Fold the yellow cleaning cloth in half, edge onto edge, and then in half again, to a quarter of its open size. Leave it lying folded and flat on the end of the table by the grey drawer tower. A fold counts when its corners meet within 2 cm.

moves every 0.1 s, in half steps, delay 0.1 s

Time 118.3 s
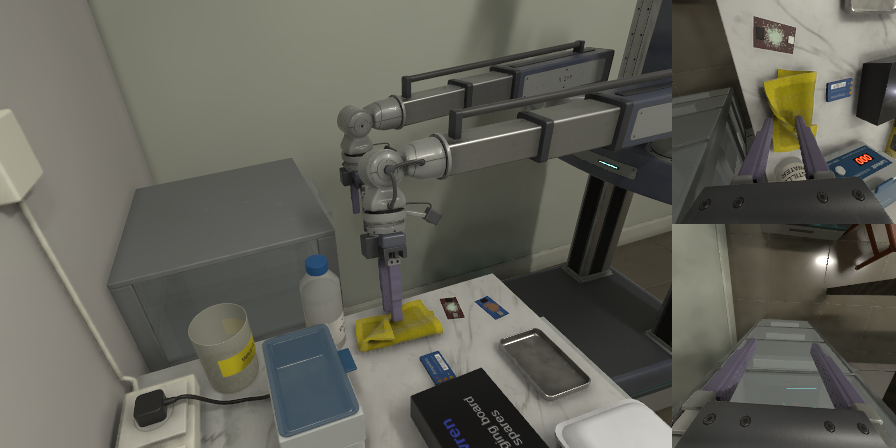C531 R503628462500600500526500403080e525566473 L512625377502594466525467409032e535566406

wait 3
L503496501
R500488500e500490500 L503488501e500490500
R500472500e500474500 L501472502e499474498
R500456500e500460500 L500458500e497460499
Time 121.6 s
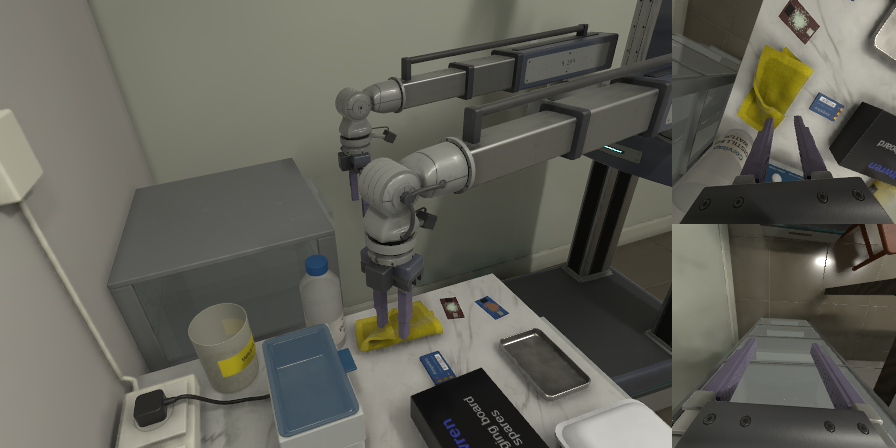C531 R503619462500600500526500403080e525556473 L511619363500600500576500435029e533556375

R501514502e500518500 L501514502e498518501
R501528502e500530500 L501528502e499530498
R500534500e500536500 L500532500e499536498
R500524500e500526500 L502524499e499526498
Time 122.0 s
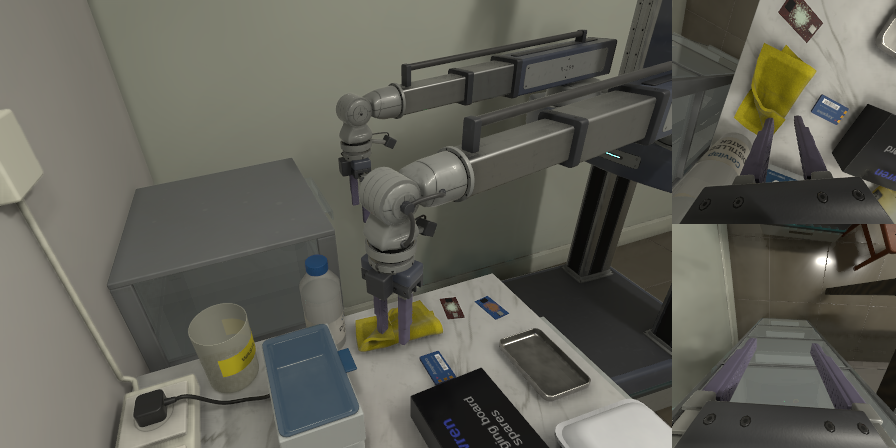C531 R503623462500600500526500403080e525559473 L511623363500600500576500435029e533559375

hold
R503498501
hold
hold
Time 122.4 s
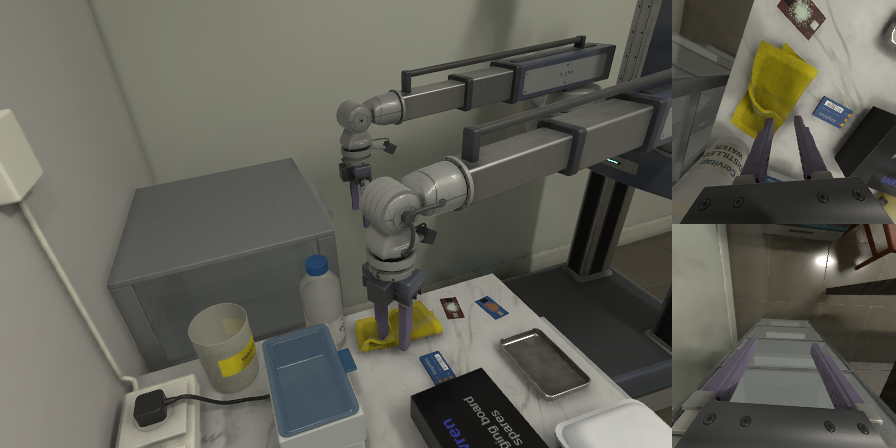C531 R503626462500600500526500403080e525563473 L511626363500600500576500435029e533563375

hold
L497498503500500500494
L496498506500500500487
L494498507
L494498507500500500481
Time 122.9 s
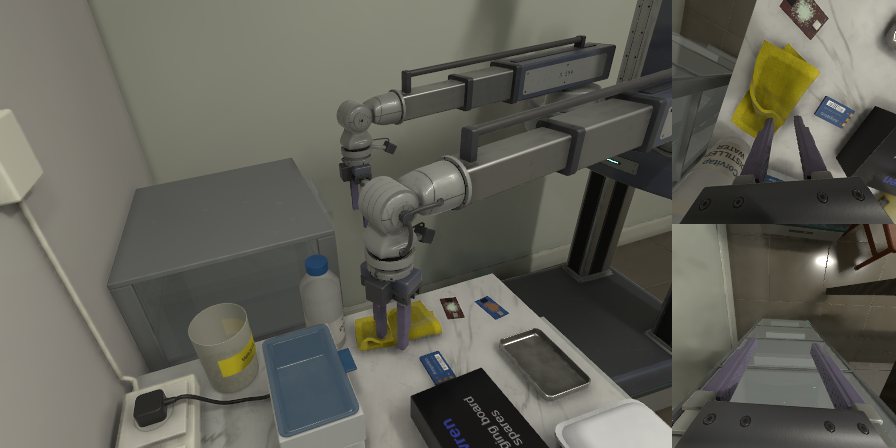C531 R503626462500600500526500403080e525563473 L510626363500600500576500435029e533563375

L494498505
L494498505500500500478
L495498504
L498498505
